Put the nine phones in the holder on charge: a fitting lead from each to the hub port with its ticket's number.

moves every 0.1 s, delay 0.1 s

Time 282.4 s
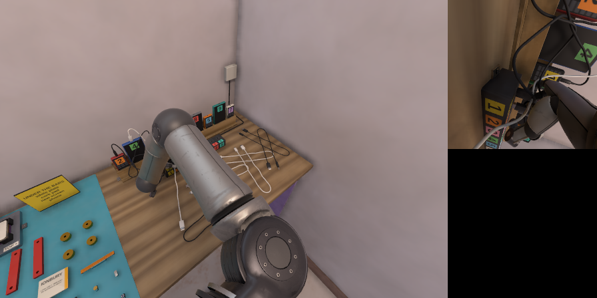C546 R445645375558555561436484575036t512508592i512576591m505537564r492534555e473559321 E437546

Ri500495501m500500499
hold
Ri500497501
R499497498m500500499
R497495496i500499500
R494491494
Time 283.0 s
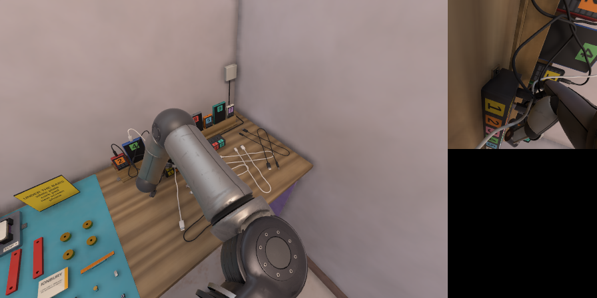C546 R445644374558555561436484575033t513508592i512571593m505537563r492534555e473558321 E437546

R493487493
R493481493498500498500
R495476494496500497500
R496473495494500495500
R497473495494500495500
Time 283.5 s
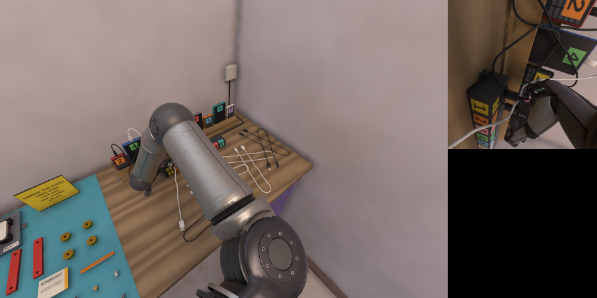C546 R442637372559555559436488576033t513508592i512571592m505537563r492534555e475552320 E437546

R497481496
R499490497498500498500
hold
hold
hold
